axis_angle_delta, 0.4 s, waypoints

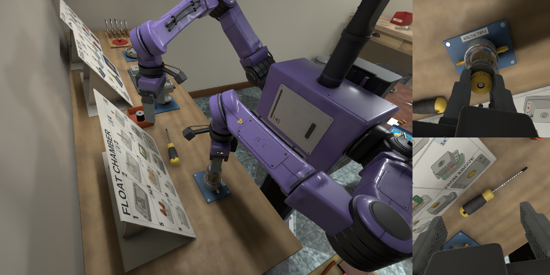R 500 -250 197, 0 0 -100, -62 -79 0, 93. L 400 -24 114, 0 0 -100, 55 83 0, 26. Base. Camera 658 273 603, -41 -58 -70, -86 50 9

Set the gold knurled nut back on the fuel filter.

right position: 0.0 0.0 0.0
left position: -0.1 -0.1 -0.1; rotation: 0.00 0.00 -1.00 34.6; gripper: 4.1
base: 0.0 0.0 0.0
